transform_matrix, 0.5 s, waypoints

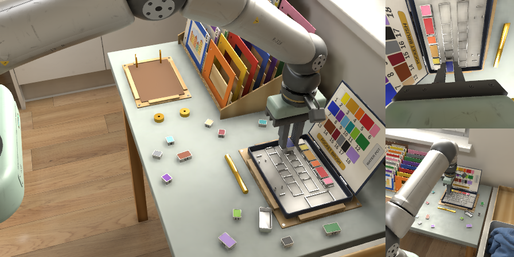R 684 -22 38, 0 0 -100, -100 0 0, 18. Base. Camera 265 -644 726, 23 71 -67, 95 -30 0
matrix: 0.002 -1.000 0.000 0.684 -1.000 -0.002 -0.002 -0.022 0.002 0.000 -1.000 0.038; gripper: 0.018
base: 0.000 0.000 0.000

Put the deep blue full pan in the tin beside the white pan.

matrix: 0.003 -1.000 0.000 0.683 -1.000 -0.003 -0.002 -0.022 0.002 0.000 -1.000 0.025; gripper: 0.016
